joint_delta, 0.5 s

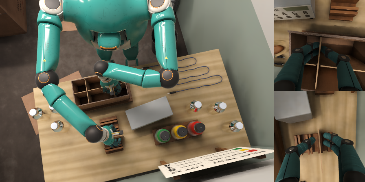R joints 99 27 -78 54 -78 70 -146, 607 19 126, 4 30 -95, 98 16 10, 21, tips 0 -19 146, 12 19 147, -12 18 147. L joints 99 29 -84 117 -108 94 33, 369 5 104, 26 15 -95, 25 -96 -8, 1, tips 0 11 145, 12 -6 147, -12 -7 146. Torso joints 462. Base. Camera 613 122 1238, -21 1 -98, 2 100 0

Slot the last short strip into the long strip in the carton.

R483490495491492483493481t500510500i500491500m500489500 L547549560534575541506552t500530500i500474500m500471500
